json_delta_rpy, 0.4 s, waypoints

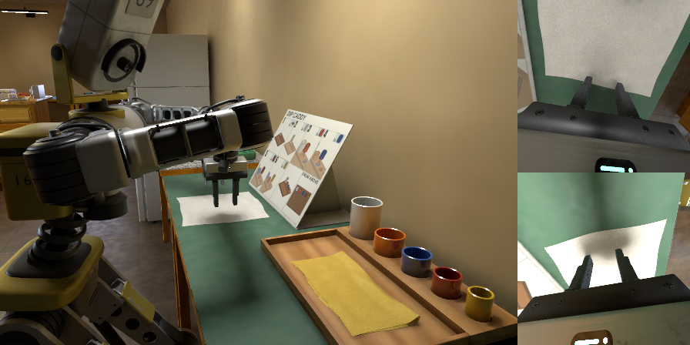R 297 183 52, -2 11 -99, -99 -14 1, 41. L 270 374 53, 2 -10 -99, -99 -14 0, 41. Base. Camera 261 -785 399, 13 96 -27, 99 -13 0

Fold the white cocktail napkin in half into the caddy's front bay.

{"right": {"position": {"x": -0.4, "y": -0.7, "z": -38.4}}, "left": {"position": {"x": 0.1, "y": 0.1, "z": -39.6}, "rotation": {"roll": 0.0, "pitch": 0.1, "yaw": -0.3}}}
